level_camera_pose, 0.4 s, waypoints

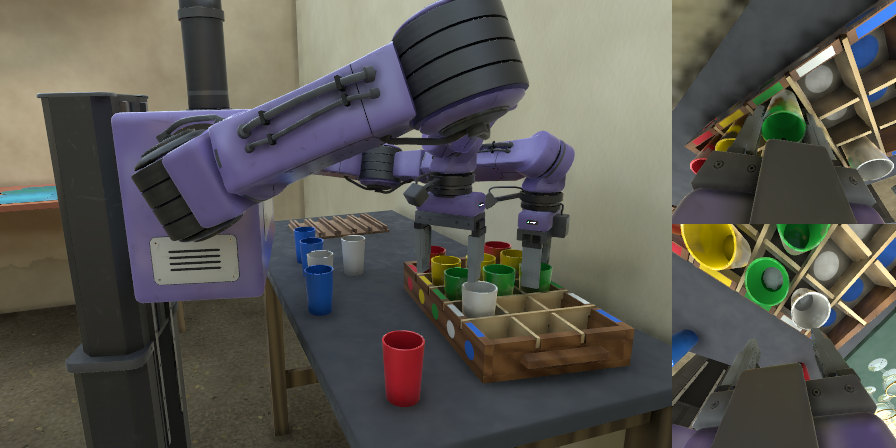R 172 255 720, 0 100 1, 81 0 -58, 74. L 350 304 809, 0 100 0, -58 0 -81, 54. Base. Camera 384, -1 24 97, 100 3 0
R543564430500600501581500442074 L587576452500600500442500419054 B500500500

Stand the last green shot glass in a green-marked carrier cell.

R543564430500600500581500441075 L588576452500600500442500419074
